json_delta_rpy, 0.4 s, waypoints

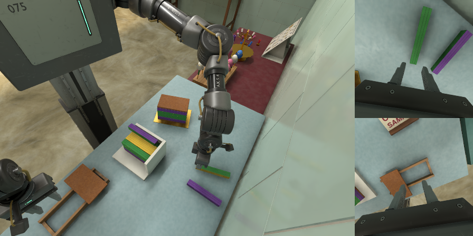R 380 -291 157, 0 0 -100, 0 -100 0, 42. L 585 192 71, 0 0 -100, 50 -86 0, 42. Base. Camera 708 -108 741, -41 45 -79, 69 72 5

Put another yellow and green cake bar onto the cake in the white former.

{"right": {"position": {"x": -0.2, "y": 0.1, "z": 0.0}}, "left": {"position": {"x": -1.4, "y": -0.1, "z": -48.0}, "rotation": {"roll": 0.3, "pitch": -0.3, "yaw": -0.7}}}
